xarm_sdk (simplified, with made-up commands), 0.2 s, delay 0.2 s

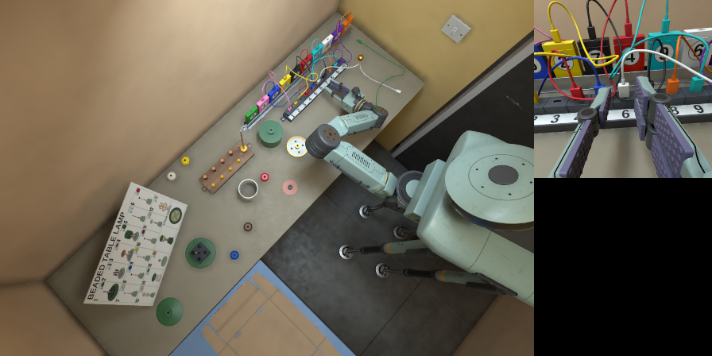R 660 -334 85, 94 -25 -24, -27 -96 -9, 27. Base. Camera 563 445 1440, 10 -21 -97, -87 -49 1
arm.set_servo_cartesian([659.8, -333.7, 84.9, -160.7, -75.0, -34.6])
arm.set_gripper_position(190)
base.move(0.0, 0.0, 0.0)

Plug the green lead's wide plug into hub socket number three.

arm.set_servo_cartesian([619.9, -336.4, 94.2, -156.2, -57.8, -41.2])
base.move(-0.1, 0.1, 0.0)
